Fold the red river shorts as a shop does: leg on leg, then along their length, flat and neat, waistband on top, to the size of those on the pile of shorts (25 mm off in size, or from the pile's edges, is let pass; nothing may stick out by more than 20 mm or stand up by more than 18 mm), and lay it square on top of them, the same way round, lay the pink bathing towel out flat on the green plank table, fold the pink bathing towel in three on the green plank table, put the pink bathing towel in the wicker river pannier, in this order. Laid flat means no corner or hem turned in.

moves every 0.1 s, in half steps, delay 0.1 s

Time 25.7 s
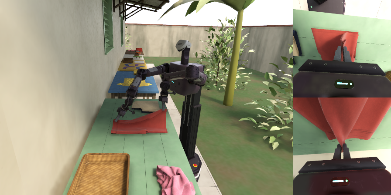C520 R438689610446584497506500400007e493598678 L542662614500600500505500400007e582565560

hold
hold
hold
hold
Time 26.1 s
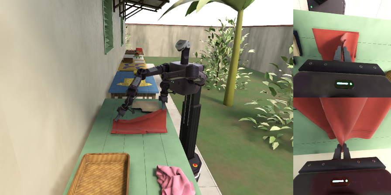C520 R438689611446584497506500400007e493598678 L542662615500600500505500400007e581565560

hold
hold
hold
L501500509
R501500503498500499500 L501504517
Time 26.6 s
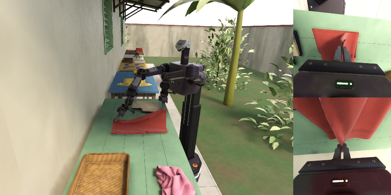C520 R438689611446584497506500400007e493598678 L542662615500600500505500400007e581565560

R501502504496500501500 L501510528
R502502507496500501500 L501514536
R503504505496500499500 L502516540
R501504503496500501500 L501518542
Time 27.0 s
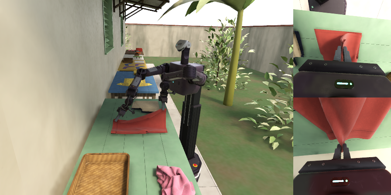C520 R438689611446584495506498400007e492598680 L542664620500600500505500400007e576566562

R501504504496500501500 L502522540
R503504505496500501500 L502524539
R501506503494500500500 L501526536
R501506503 L501526534
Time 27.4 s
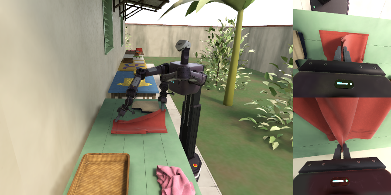C520 R438691611446583492505494400007e491599682 L542669629500600500505500400007e568569568

R501504504496500499500 L502530532
R503504503496500501500 L501532530
R503506503496500501500 L503534530e474542517
R501506503496500501500 L503534528e477556512
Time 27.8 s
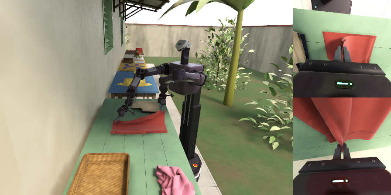C520 R438692612446583489505491401007e490599684 L541676636500600500505500400007e560574574

R501506503496500501500 L502536526e481552513
R501506504496500499500 L501538523e482540515
R501506503494500498500 L503540522e484536518
R501506503494500500500 L501540521
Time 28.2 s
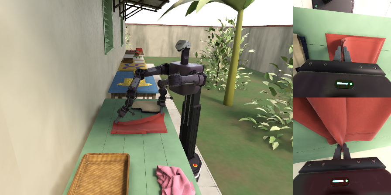C520 R437694612446583487505488401007e489600686 L541685642501600500505500400007e555585577

R503510505494500500500 L501540517
R501508503494500500500 L501538515
R504510501494500500500 L502538513
R504508501494500500500 L503536511
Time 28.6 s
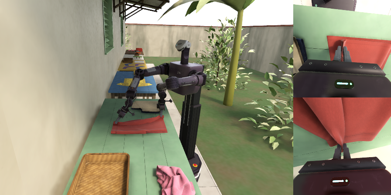C520 R437697613447583483505483402007e488601689 L541694646500600500505500400007e552592582

R501506503496500501500 L503526505
R502504501496500501500 L503516503
L503508503
R502498501 L502502501
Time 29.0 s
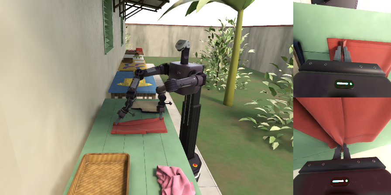C520 R437698613447582479505479402007e487602691 L541700648500600500505500400007e551597584

hold
hold
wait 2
R503498499 L503500499
R503500497 L505500497
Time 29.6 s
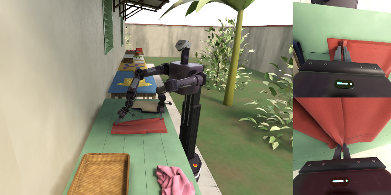C520 R437698613447582479505479402007e487602692 L541701648500600500505500400007e551597584

L505500497
R503498499
hold
hold
R502496501500500500505 L502498501500500500505
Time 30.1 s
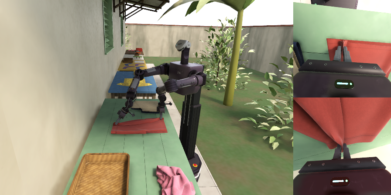C520 R438699612447582479505479402007e488603691 L541701647500600500505500400007e551597583

R502496501500500500517 L502498501500500500517
R501494503 L502498501
R501494503500500500531 L502498501500500500531
R502494501 L502496501
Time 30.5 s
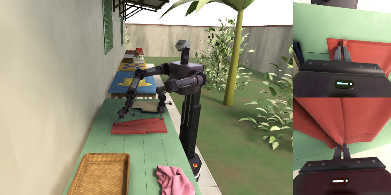C520 R438698613447582479505479402011e487602691 L541700647500600500505500400012e551597583

R502494501500500500536 L501496503500502500535
R501494503
R503492503499500502523 L501498503499502502522
R503492503 L501496503499504502500
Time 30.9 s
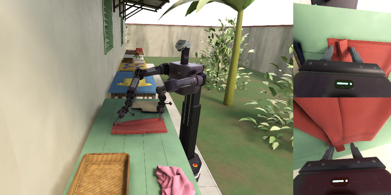C520 R437697613447582479505479402060e487602692 L541700648500600500504500400061e551597584

R501492503 L504496501500504500500
L504498501
hold
hold
R503498505502500501500 L501498504502502501500
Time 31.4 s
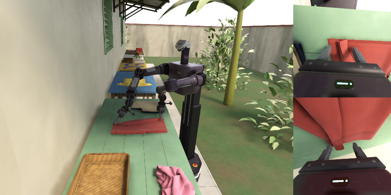C520 R437696613446582479506479402069e487601693 L541700648500600500502500400070e551596584

R502496513 L500496513502504501500e496494505
R501492521503500499500 L502492520502506501500e494494513
R501490528503500499500 L502488526504508501500e496496507
R501488528504500501500 L502486526506510500500e498496506
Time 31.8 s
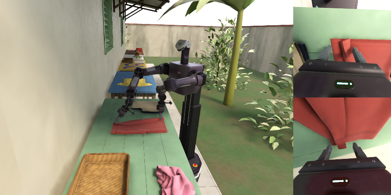C520 R437695616447582480505480402069e486600694 L541698651500600501498501400070e550596585

R503486524504500501500 L501484521506512500500
R501482517503500499500 L501482515504512501500
R504482514503500497500 L501480511504512501500
R506478513503500497500 L499476508504514501500
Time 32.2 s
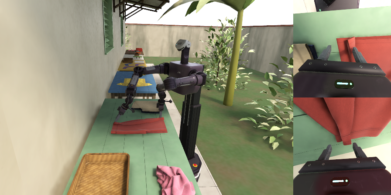C520 R437692621447583482506482402069e485597698 L541695656500600505489505401070e549594587

R507474511503500497500 L501474509502514501500
R510472509 L502474507502514501500
R511470510503500497500 L501472504501512503500
R512468508 L499470502501512503500
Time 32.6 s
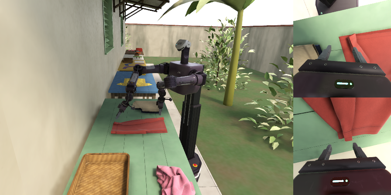C520 R438687624449584484505484401069e484594701 L540689657500600507479507403070e549591586

R511470504503500499500 L501472503502512501500
R510478503503500499500 L499478502502508501500
R506484500 L500484500502504501500
R504492499501500498500
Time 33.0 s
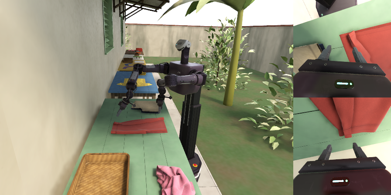C520 R440681625450585485505486401069e484591703 L540684658499600508472508404070e550587585

R504496499 L504498499500502500500
hold
hold
R504498499498504499503 L499498496500502500500
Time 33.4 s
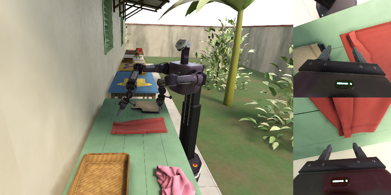C520 R440681625451586485505486401069e483590703 L540683658500600509471508405070e550587585

R508498496497508495505 L497498489500506500504
R511500493494514492500 L496500480497512501500e507486492
R516500490491522489509e501510484 L496500473497518501508
R518500489490526486500e504508480 L493498470497522501500
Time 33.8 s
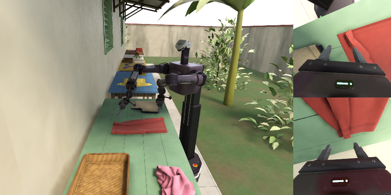C520 R442681624454588486496482402078e484592702 L539684655500600508464507407070e551585584

R517498487490526486504e504512480 L492498468497522501512
R519502487488528486500e503514484 L492500468497522501500
R519500487488528486504 L490500467497522501504
R519500487488526486500 L489500469496522501500
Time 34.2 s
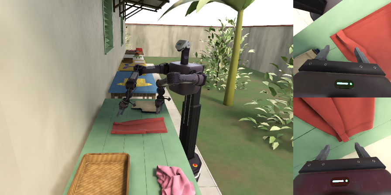C520 R445682621461591487473475407086e484593699 L537684647500600506448505415086e554582580

R521502488490526486504 L489500469496524501504
R519502487490528486500 L489500469497524501500
R519500487488528486503 L489500469497522501504
R519500487488528486500 L488502471497522501500
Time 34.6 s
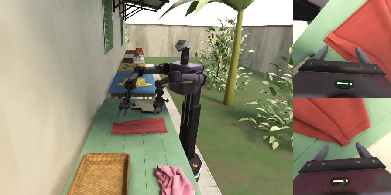C520 R449682618469594487451472417093e485596697 L534684640501600503434503425094e556580578

R519502487488528486504 L488502473497522501503
R521502488488526486500 L488500473496522501500
R519502487490526486500 L488500473496522501503
R519502487490528486500 L487502475497524501500e505486497
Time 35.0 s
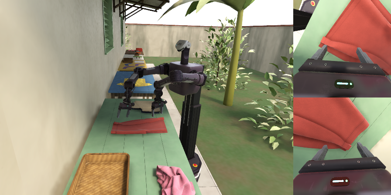C520 R453683615476596484432472433097e485599696 L530684634501600501422501438100e557578576

R521502486492528485500 L486502472499524502500
R521504488495528484500 L484502472499524502500
R523508487497528484503 L483506469500526500500
R524510485497528484500 L480510470500528500500
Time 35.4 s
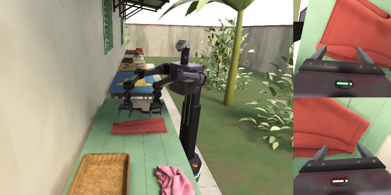C520 R457684612484597483416478451097e486602694 L527685628500600500411500454100e559575575

R526510485499530485500 L480512470500526500500
R526514485499530485500 L480514472500526500500
R523516487497528484500 L481516475499526502500
R518518491497528484500 L485518480499526502500
